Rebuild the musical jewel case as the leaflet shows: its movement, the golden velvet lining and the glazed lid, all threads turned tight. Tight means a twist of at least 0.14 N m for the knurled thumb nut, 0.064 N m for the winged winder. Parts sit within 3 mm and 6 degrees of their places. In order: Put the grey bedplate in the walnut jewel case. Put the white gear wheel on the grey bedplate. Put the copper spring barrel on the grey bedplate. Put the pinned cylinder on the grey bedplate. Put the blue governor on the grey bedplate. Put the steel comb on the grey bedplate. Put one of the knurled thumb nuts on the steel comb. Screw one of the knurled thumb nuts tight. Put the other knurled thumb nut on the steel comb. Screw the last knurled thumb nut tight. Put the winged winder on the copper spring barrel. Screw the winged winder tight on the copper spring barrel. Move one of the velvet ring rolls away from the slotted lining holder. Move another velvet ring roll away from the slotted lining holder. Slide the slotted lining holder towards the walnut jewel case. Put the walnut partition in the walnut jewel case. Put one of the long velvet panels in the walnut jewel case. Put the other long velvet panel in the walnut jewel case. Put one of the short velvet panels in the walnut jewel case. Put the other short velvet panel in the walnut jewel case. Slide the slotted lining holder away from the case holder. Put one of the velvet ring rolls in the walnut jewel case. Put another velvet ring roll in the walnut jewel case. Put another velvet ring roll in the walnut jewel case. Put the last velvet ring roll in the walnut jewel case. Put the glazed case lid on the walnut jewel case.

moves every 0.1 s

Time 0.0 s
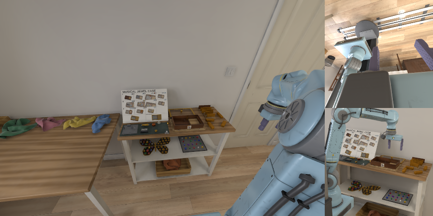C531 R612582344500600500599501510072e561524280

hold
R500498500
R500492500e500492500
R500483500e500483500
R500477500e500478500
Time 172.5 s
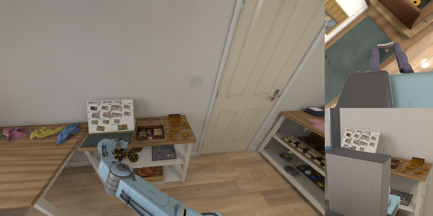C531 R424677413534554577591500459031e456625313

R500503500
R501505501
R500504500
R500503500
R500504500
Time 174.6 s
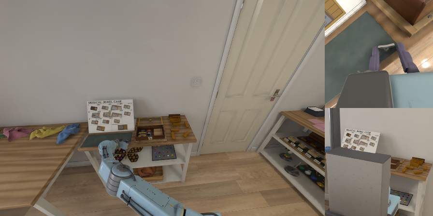C531 R424680413534554577592500460037e456627313

R499500500
hold
R499500501
hold
hold
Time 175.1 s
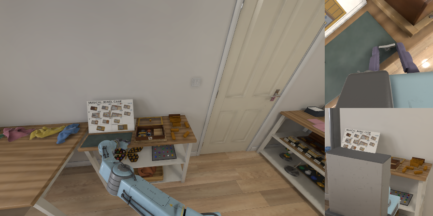C531 R424680413534554577591500460037e456628314

hold
R500488499
R501476500499500500500
R504466500497498499500
R510465501494496497500
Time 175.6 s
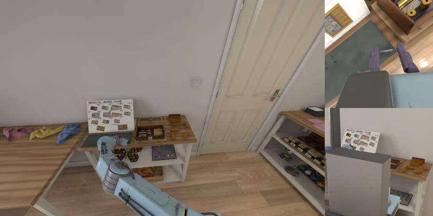C531 R425670413533556576592497462037e455620312

R519472500488492494500
R527485501482488491476
R534495502478484489500
R539500502475480489500
R541501501474478489500
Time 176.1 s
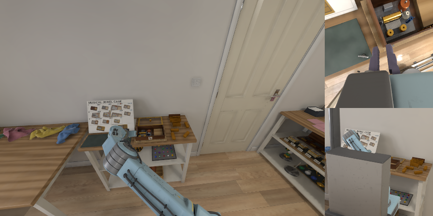C531 R442664414526576560596472495013e462594316

R542501501475476491500
R541501501476474493500
R541499501477474494500
R541499502478473495500
R542499502478471497500
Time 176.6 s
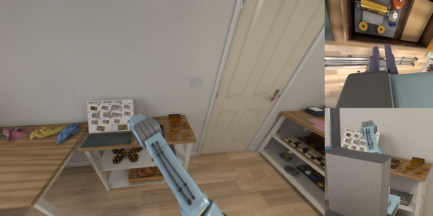C531 R464664415514594532580470552013e487576334

R543500502479471500500
R542500502480471502500
R538500501482473503500
R532501501485477503500
R523505501490483503500
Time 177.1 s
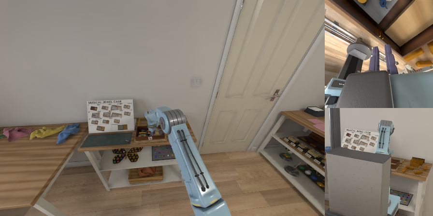C531 R484664416501600503546496589013e513574348

R513507501494490502500
R506505500497495501500
hold
hold
hold
B500503500
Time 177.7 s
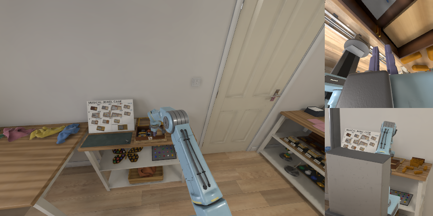C531 R486666416500600500540501592013e517576351

B500512500
B500525500
B500538500
R499500500 B500548501
B500555501
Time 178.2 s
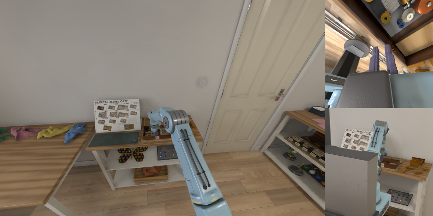C531 R486666416500600500540501592013e517576351

B500559500
B500562500
B500560501
B500555501
B501548500
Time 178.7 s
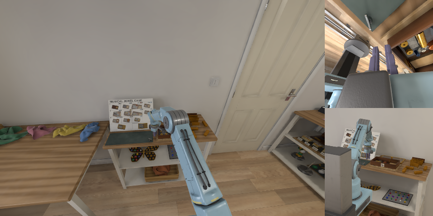C531 R486666416500600500540500592013e520576351

B501539500
B500527500
B500514500
hold
hold
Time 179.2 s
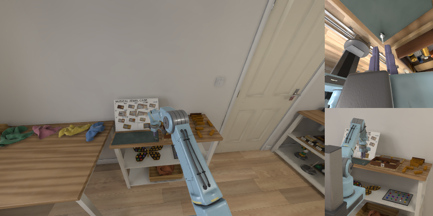C531 R486666416500600500540500592013e517576351

hold
hold
hold
hold
R500508500
R500516501
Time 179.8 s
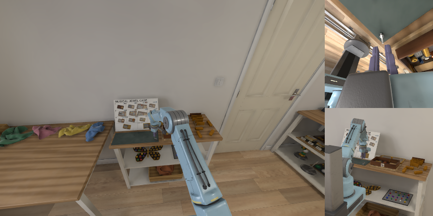C531 R486668416500600500540501592013e517576351

R500518501
R500514501501501500500
R500508500
R500503500
hold
hold
